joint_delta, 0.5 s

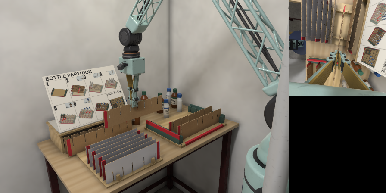R joints -9 30 109 0 40 -81, 730 114 218, 1 0 -100, 100 -1 1, 1. Torso joints 147. Camera -198 757 620, 75 -58 -31, -62 -78 -4

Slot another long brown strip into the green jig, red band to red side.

R596475548472478426499
